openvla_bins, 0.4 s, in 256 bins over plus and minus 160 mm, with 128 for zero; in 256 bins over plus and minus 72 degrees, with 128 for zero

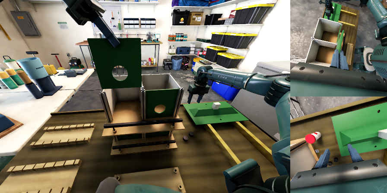R 329 32 654, 0 82 58, 99 -6 9, 57. L -89 -163 286, 57 64 52, 10 57 -81, 3. Base. Head -18 35. Camera 562, 0 -81 -58

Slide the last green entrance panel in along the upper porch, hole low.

128 128 128 128 128 128 132 128 142 138 128 128 128 0 128 128 128 128 128
